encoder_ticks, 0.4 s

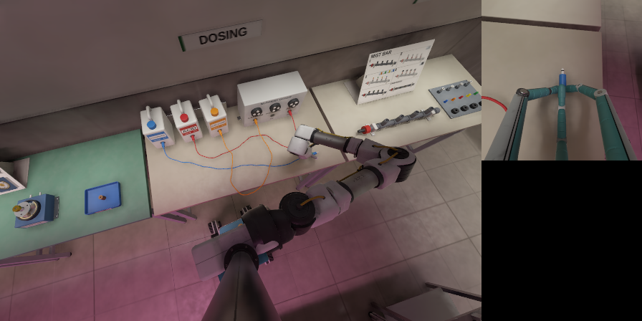R joints 76 92 -106 119 -134 83 69, 282 -579 14, 0 -55 -83, -86 42 -28, 8, tips 0 -7 200, 8 7 200, 12 -7 186. Torso joints 429. Base. Camera 32 -34 1078, 33 -14 -93, -39 -92 -1
2916,3097,839,3401,521,2993,2838,8,0,-7,200,8,7,200,12,-7,186,429,0,0,2048

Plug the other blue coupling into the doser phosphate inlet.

2934,3207,911,3504,508,2975,2636,0,0,5,195,-2,-5,195,11,-6,186,429,0,0,2048
